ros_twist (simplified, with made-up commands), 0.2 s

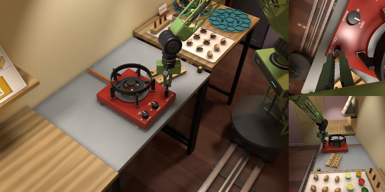R 827 202 939, 3 14 -99, 99 -16 0, 12. Base. Camera 1143 1233 1998, -13 -68 -72, -98 19 0

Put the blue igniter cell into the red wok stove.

twist: {linear: {x: 0.000, y: 0.000, z: -0.026}, angular: {x: 0.00, y: 0.00, z: 0.00}}
gripper: {position: 0.008}
cmd_vel: {linear: {x: 0.000, y: 0.000}, angular: {z: 0.00}}
